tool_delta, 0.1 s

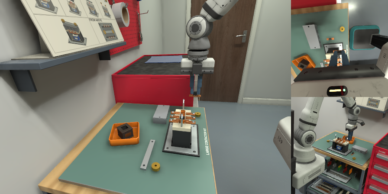R 176 232 559, 0 100 0, 96 0 -27, 13. Base. Camera 1199, -3 40 92, 100 7 0

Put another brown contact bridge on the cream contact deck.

R461483474500500500487
